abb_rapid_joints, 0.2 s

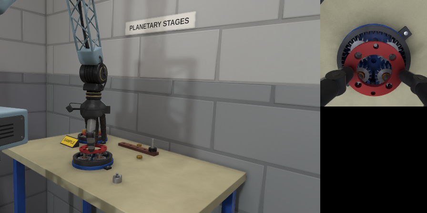R joints 8 31 5 128 -8 20 -22, 560 -33 84, 1 0 -100, 90 43 1, 74, tips 0 -45 176, 30 97 176, 0 52 178, -30 96 176. Torso joints 582. Base. Camera -239 -569 348, 94 31 -11, 32 -95 5
MoveAbsJ [7.8,31.2,4.7,128.2,-7.5,20.3,-22.2], vmax, fine, tool0;
g_MoveTo 73.9;
Set_thumb [0.0,-45.0,175.7];
Set_index [30.3,97.1,175.7];
Set_middle [0.0,52.1,177.9];
Set_ring [-30.3,96.0,175.6];
Set_torso [582.4];
Set_base [0.0,0.0,0.0];

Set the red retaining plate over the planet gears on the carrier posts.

MoveAbsJ [7.7,31.5,4.5,128.4,-7.6,19.8,-22.1], vmax, fine, tool0;
g_MoveTo 59.0;
Set_thumb [0.0,-30.3,172.9];
Set_index [30.3,96.7,175.9];
Set_middle [0.0,29.2,174.9];
Set_ring [-30.3,95.6,175.8];
